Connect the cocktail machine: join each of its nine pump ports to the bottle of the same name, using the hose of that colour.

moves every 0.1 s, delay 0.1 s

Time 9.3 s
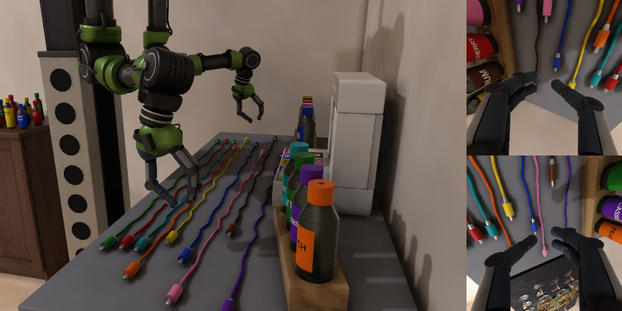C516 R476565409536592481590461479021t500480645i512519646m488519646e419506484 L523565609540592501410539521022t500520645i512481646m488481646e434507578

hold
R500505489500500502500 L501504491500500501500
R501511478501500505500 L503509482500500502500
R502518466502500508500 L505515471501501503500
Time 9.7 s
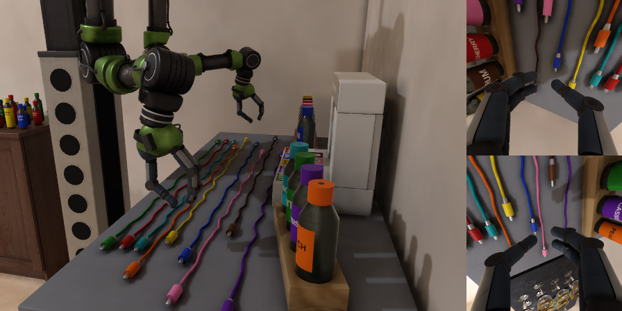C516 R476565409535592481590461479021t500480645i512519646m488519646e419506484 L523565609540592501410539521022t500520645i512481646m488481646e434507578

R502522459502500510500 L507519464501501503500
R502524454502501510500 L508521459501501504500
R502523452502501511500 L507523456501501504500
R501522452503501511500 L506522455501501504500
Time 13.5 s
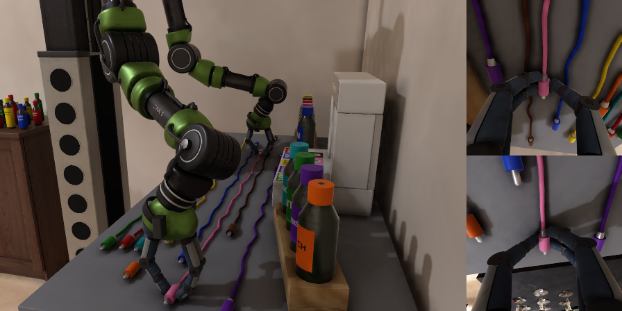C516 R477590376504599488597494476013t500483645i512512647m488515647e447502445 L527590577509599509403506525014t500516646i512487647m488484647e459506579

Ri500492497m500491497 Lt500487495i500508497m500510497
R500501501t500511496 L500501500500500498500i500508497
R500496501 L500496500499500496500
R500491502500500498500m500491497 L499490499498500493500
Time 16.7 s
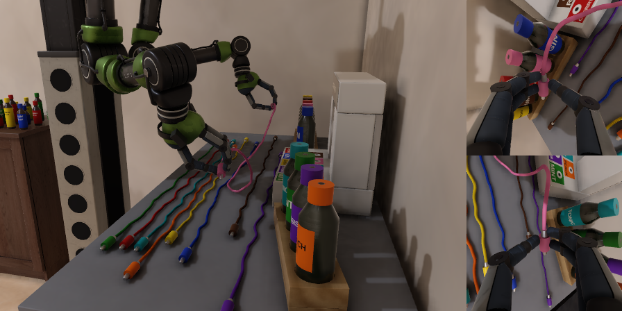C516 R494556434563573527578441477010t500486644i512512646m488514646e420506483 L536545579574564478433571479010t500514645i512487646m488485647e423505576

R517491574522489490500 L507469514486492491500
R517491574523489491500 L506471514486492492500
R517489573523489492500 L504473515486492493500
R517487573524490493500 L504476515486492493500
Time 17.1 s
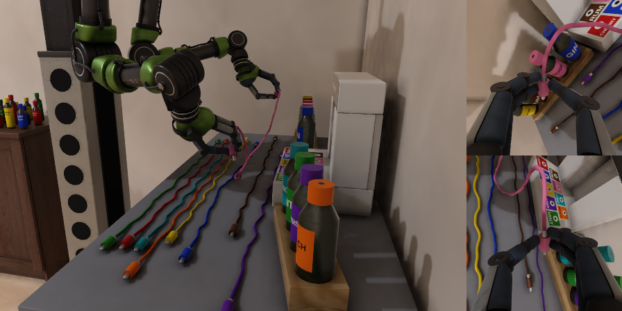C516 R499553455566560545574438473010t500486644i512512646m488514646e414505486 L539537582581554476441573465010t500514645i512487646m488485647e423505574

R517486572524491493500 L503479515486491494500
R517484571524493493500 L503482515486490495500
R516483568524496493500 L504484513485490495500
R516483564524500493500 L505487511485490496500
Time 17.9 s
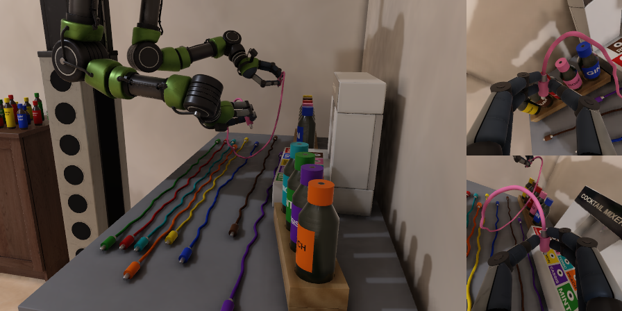C516 R510542499567517572567446450010t500486644i512512646m488514647e406504480 L543525590591536480461562432011t500514645i512487646m488485647e425505570

R530507522518520499500 L519501490484491492500
R535513516517521500500 L521502487483491492500
R540518509516522502500 L522503484483491492500
R544522505515523503500 L522504482483491492500
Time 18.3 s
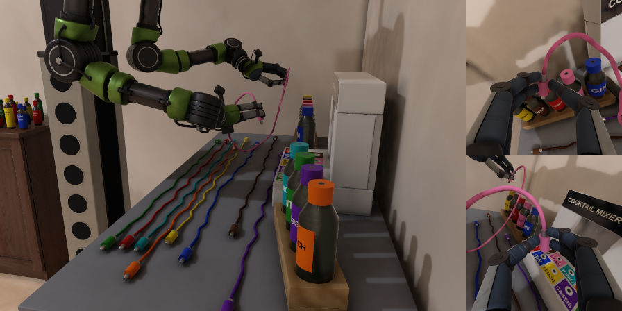C516 R519543507580502560554456429010t500486644i512512646m488514647e405504476 L549525588595526484472552419011t500514645i512487646m488485647e424505571

R547525500514524506500 L521506481483492493500
R550527498513524507500 L520507480482493494500
R550529496512523508500 L519508481482494495500
R551529495511522509500 L518509481483495496500
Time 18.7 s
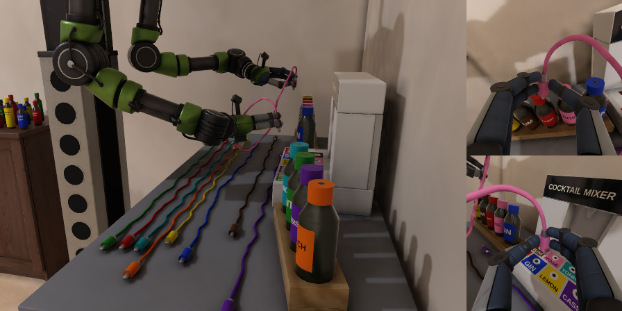C516 R533549508592497539537470412010t500486644i512512646m488514647e412506472 L556526583598516489484537409011t500514645i512487646m488485647e424505573

R548528494511520509500 L517510483484496498500
R546526494510519510500 L517510484485497499500
R540523494509516509500 L515510486486498499500
R534519495507514508500 L513509488488498500500
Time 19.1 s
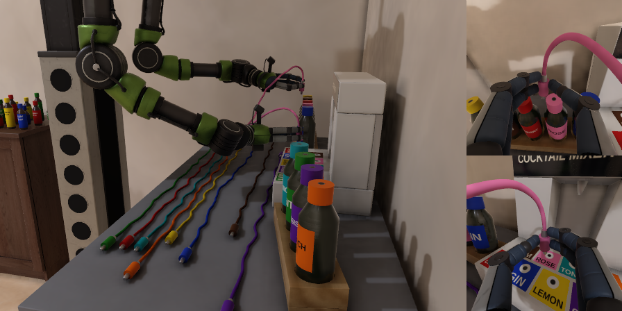C516 R549558506598502518518484403010t500486644i512512646m488514647e425507471 L562529577599511491489521403010t500514645i512487646m488485647e426506576

R526515496505511507500 L510508491490499500500
R519511497504509506500 L507505493493499500500
R512507498 L504503496
L501501497498500500500
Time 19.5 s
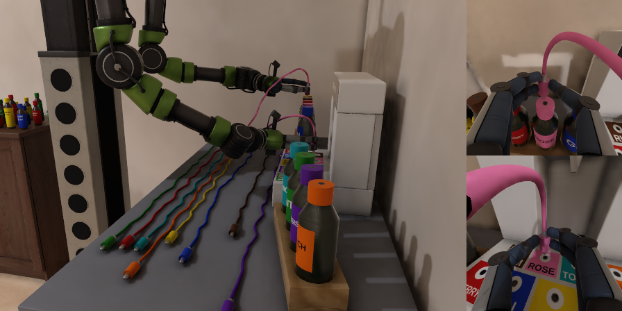C516 R559563504599509505506492401010t500486644i512512646m488514647e434507472 L566532574599510492491510401010t500514645i512487646m488485647e429506578

L500500499
hold
hold
hold
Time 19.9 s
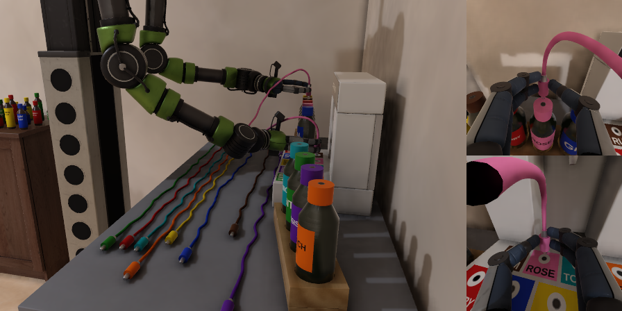C516 R560564504599511503504493400010t500486644i512512646m488514647e436507473 L566532574599510492491508401010t500514645i512487646m488485647e430506578

hold
R500503501t500513495i500490496m500489496 L499503500500500501500t500487495i500510496m500511496
R500507501500500501500t500517492i500486494m500485494 L498507500t500482492i500514494m500515494
R501510501t500518492m500484494 L498510500m500516494
R500511501 L499511500t500482491m500516493
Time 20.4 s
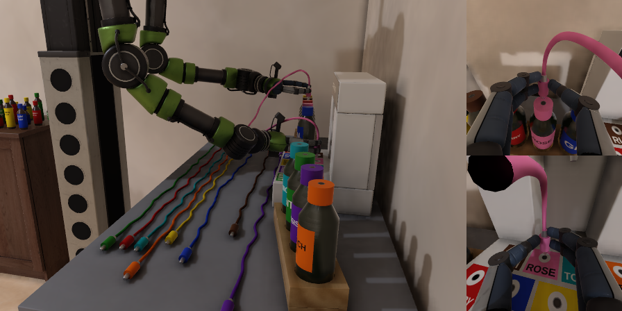C516 R560565504599511503504493400010t500486644i512512646m488514647e437507473 L566533574599510492491508401010t500513644i512488646m488485647e430506578

R500512500 L499512500
R499513500 L499512500
R499513500 L499513500
R499512500 L499512500
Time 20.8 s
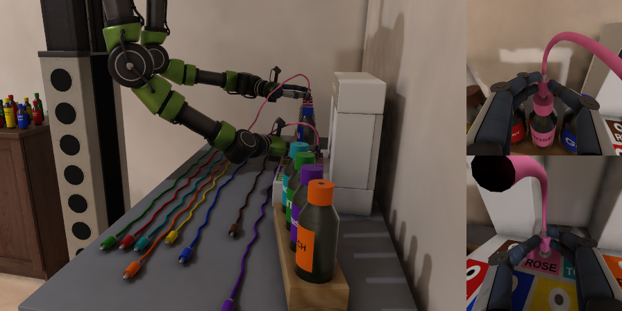C516 R561569504599512503504493400009t500486644i512512646m488514647e440507474 L566537574599510492491508401010t500513644i512487646m488485647e431506578

R498510500 L499510500
R499506500 L500506500
L500503500
hold
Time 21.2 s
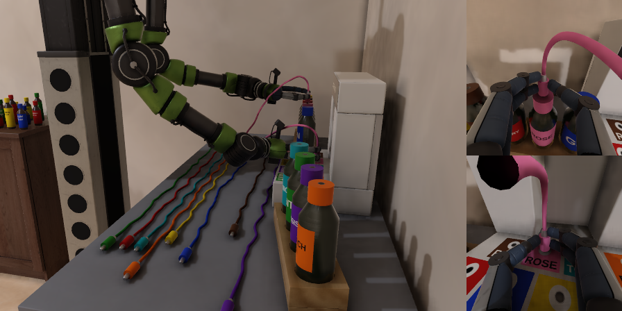C516 R561570504599511503504493400009t500487644i512512646m488514647e443506474 L566538574599509492491508401010t500513644i512487646m488485647e432506579

hold
R499503499
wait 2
R499513500t500521489i500483492m500481491 L500513500t500479489i500518492m500519491
R499521500t500530482i500475487m500473486 L500521500t500470482i500525487m500527487
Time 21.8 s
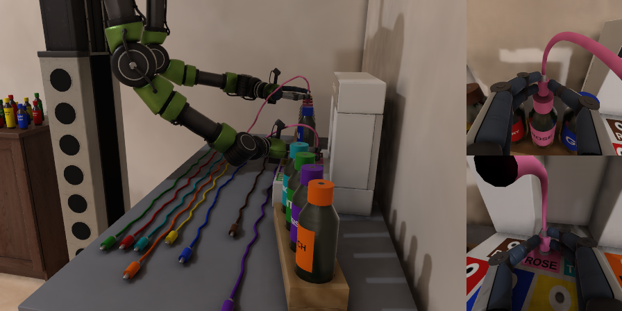C516 R561570504599511503504493400009t500487644i512512646m488514647e442506474 L566538574599510492491508401009t500513644i512487646m488485647e432507579

R499523500t500531481i500474486 L500523500t500469481i500526486m500528486
R499522499m500472486 L500522500
hold
R499516499 L500516500
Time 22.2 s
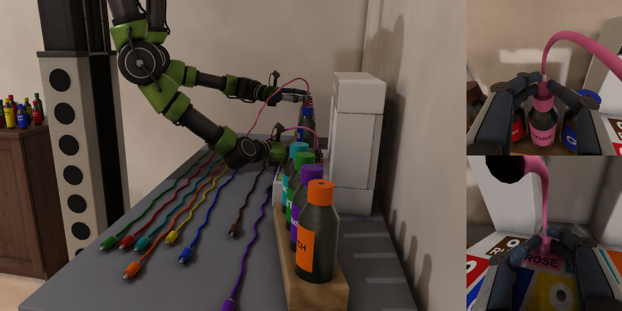C516 R561572504600509503504493400008t500488643i512513646m488514647e447505475 L566540574599508492491508401009t500512643i512487646m488485647e434507579

R498510499 L500510500
R498503499 L500504500
R498499499 L500500500
R498496499 L499497501
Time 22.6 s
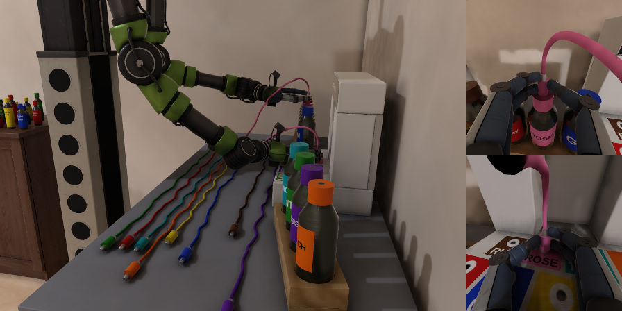C516 R561572504600509503504493400008t500488643i512512646m488514647e446506475 L566540574599508492491508401009t500512643i512487646m488485647e433507579

L499497501
hold
hold
hold
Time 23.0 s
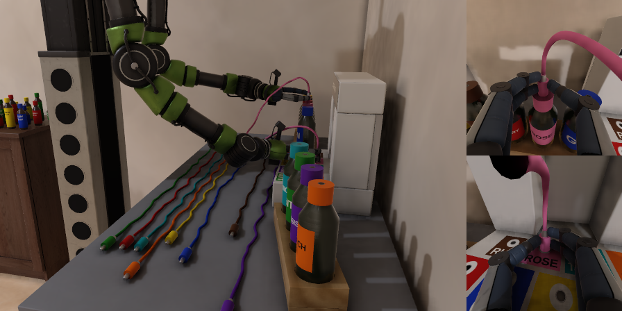C516 R561572504599512503504493400008t500488643i512512646m488514647e442507474 L566540574599511492491508401008t500512643i512487646m488486647e432507578

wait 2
R497497499t500529482 L497498500
R495497500t500522489i500481491m500479490 L495498500t500478488i500519491m500521490
R491496500t500506497i500495497m500493496 L491496500500500501500t500494497i500505497m500507496
R485495500500500500500t500494502i500506500m500504500 L486495501500500502500t500506501i500495500m500497499
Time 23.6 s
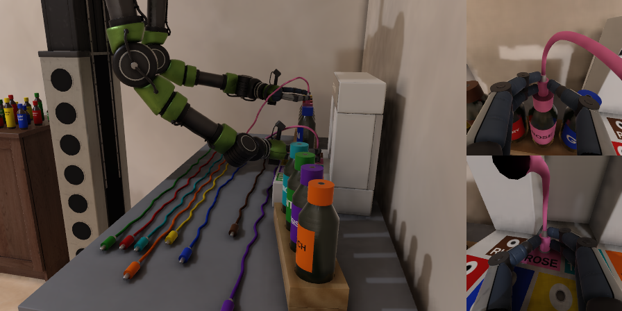C516 R561572504599512503504493400008t500488643i512512646m488514647e442506474 L566540574599511492491508401009t500512644i512487646m488485647e431507578

R477493500500499502500t500492502i500507500m500505500 L479492502501501505500t500508502i500493501m500495500
R470491499500498504500t500492502i500508500m500506500 L472490502501502507500t500508502i500493501
R468491499500497506500t500495501i500504500m500504500 L468490503501503512500t500505502i500496501
R467490498500497508500t500499500i500501500m500501500 L467490503502504516500t500501500i500499500m500499500
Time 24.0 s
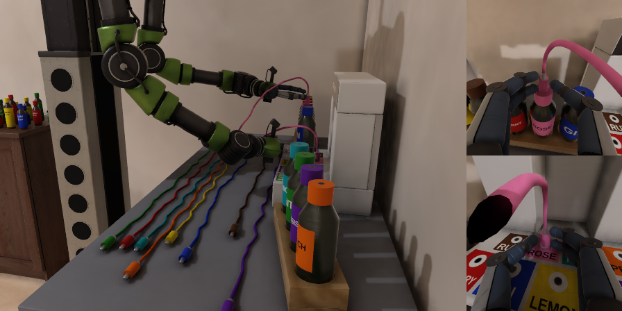C516 R555570504599514504505493400020t500481645i512518646m488518647e434507473 L561538574599515491490508401020t500519645i512482647m488482646e427506577

R466490498499497509500 L468489503503505519500
R465490498499496510500 L467489503503505522500
R464490498499496510500 L466489504504505523500
R463490498499495511500 L465488504504505525500
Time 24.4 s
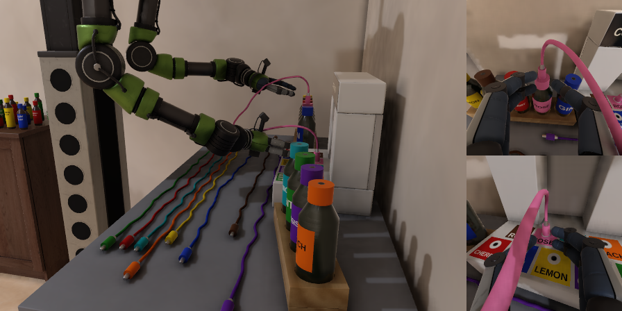C516 R545567504597523507509493401023t500479645i512519646m488519646e421507470 L551535575594532487483508402022t500520645i512481647m488481646e420504574

R461489498498495512500 L464488505505506525500
R458489497498495514500 L464488504506506526500
R454489497498494515500 L465488505506506526500
R450489497497494517500 L466489504507506525500
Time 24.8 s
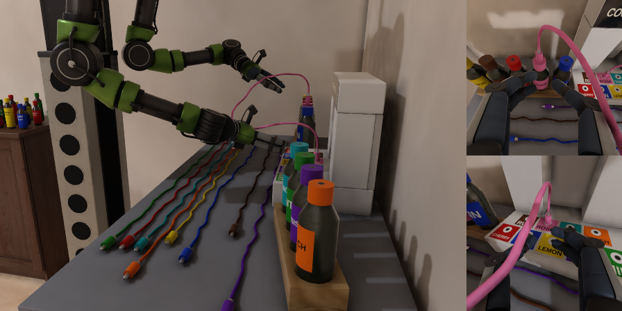C516 R535565504594533511514493401022t500479645i512519646m488519646e408505469 L542532576583553484477507403022t500520645i512481647m488481646e419504571

R449489497497493517500 L468489504506505523500
R451490498497494517500 L471491503506505521500
R458492498497495514500 L476492503505504517500
R466493499498496511500 L482494502504503514500
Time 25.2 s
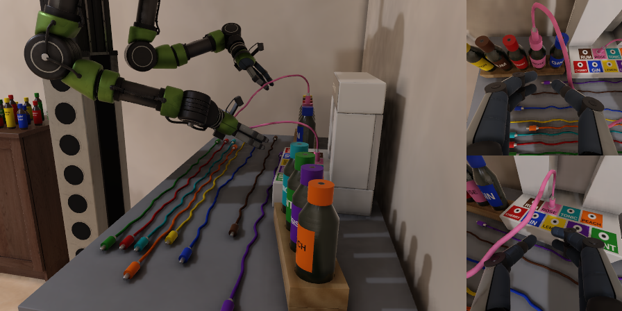C516 R519562503585551516523493403022t500480645i512519646m488519646e395501468 L530529577564575483469506405022t500520645i512481647m488481646e421504572

R478496499498497507500
L494498501
hold
hold
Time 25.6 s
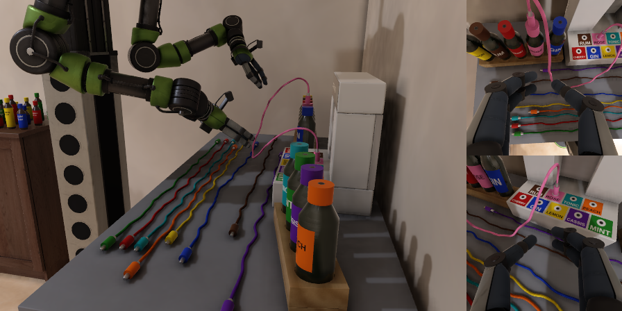C516 R510560503579559518527494404022t500480645i512519646m488519646e390499468 L525528578555582485466505406022t500520645i512481647m488481646e424505574

hold
hold
hold
L500500499
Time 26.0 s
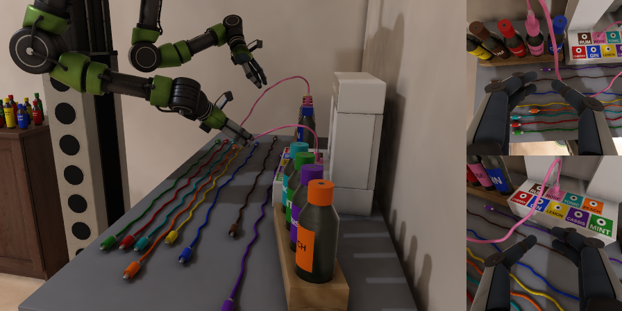C516 R510560503578560518527494404022t500480645i512519646m488519646e389499468 L525528578554583485465505406022t500520645i512481647m488481646e424505574

hold
hold
L500500499
hold
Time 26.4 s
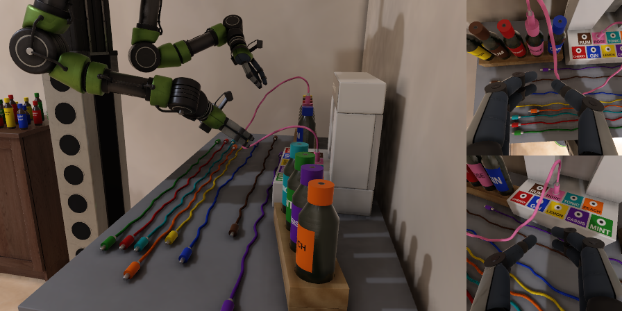C516 R510560503578560518527494404022t500480645i512519646m488519646e389499468 L525528578554583485465505406022t500520645i512481647m488481646e424505574

hold
hold
hold
hold
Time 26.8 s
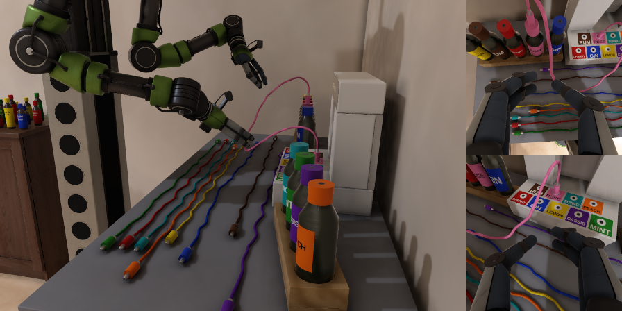C516 R510560503578560518527494404022t500480645i512519646m488519646e389499468 L525528577554583485465505406022t500520645i512481647m488481646e424505574

hold
hold
hold
hold
